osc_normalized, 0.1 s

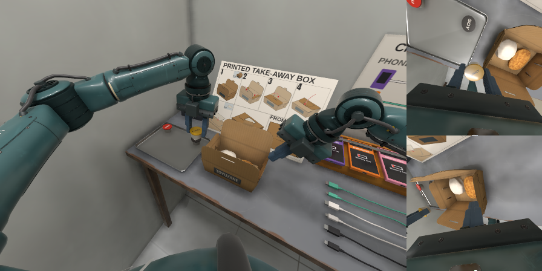R 445 -141 129, 19 43 -88, -34 -81 -47, 0. L 508 89 145, -3 5 -100, -24 -97 -4, 41. Base. Head 8 40. Camera 113 12 463, 76 11 -64, 14 -99 0

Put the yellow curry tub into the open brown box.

[0.000, 0.000, 0.000, 0.000, 0.000, 0.000, 1.00, -0.053, -0.133, 0.000, -0.005, 0.000, -0.045, 0.31, 0.000, 0.000, 0.000, 0.000, 0.000]
